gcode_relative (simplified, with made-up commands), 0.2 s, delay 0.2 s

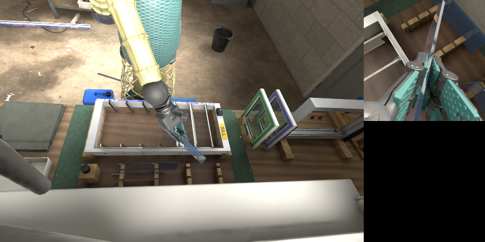R 760 196 991, 27 51 -82, 72 -68 -18, 5. Base. Camera 1126 93 1648, -56 13 -82, 2 99 15

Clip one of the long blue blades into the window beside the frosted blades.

G91 G1 X-26.4 Y-26.5 Z-0.4 A1.2 B1.5 C-8.2 S0.0
